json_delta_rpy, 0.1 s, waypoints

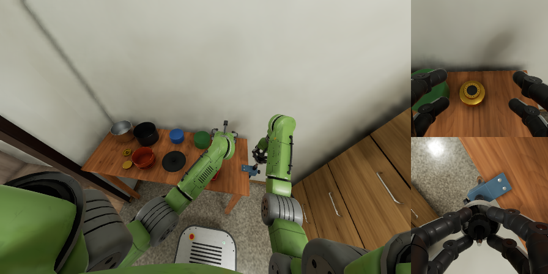R 517 -229 949, -1 0 -100, 51 86 0, 16, tips 18 -16 147, 18 16 147, -18 16 147, -18 -16 146. L 599 -19 1010, 79 -4 -61, -5 -100 0, 74, tips 18 45 147, 18 -45 146, -18 -45 146, -18 45 146. Base. Head 9 52. Camera 108 11 1595, 61 9 -78, 15 -99 0

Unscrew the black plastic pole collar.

{"right": {"position": {"x": -0.2, "y": 0.0, "z": -0.3}, "rotation": {"roll": 0.0, "pitch": 0.1, "yaw": -27.5}, "thumb": {"thumb_x": 0.0, "thumb_y": -0.1, "thumb_z": 0.0}, "index": {"index_x": 0.0, "index_y": 0.6, "index_z": 0.2}, "middle": {"middle_x": 0.0, "middle_y": -0.3, "middle_z": 0.2}, "ring": {"ring_x": 0.0, "ring_y": -0.7, "ring_z": 0.1}}, "left": {"position": {"x": -0.3, "y": 0.2, "z": 0.2}, "rotation": {"roll": -0.4, "pitch": 0.1, "yaw": 0.5}, "grip": 0.59, "thumb": {"thumb_x": 0.0, "thumb_y": 0.8, "thumb_z": -0.2}, "index": {"index_x": 0.0, "index_y": -0.2, "index_z": -0.3}, "middle": {"middle_x": 0.0, "middle_y": -0.3, "middle_z": -0.3}, "ring": {"ring_x": 0.0, "ring_y": 0.3, "ring_z": -0.3}}, "base": {"forward": 0.5, "left": -0.1, "turn_left": 0.0}, "head": {"pan": -1.0, "tilt": -0.3}}
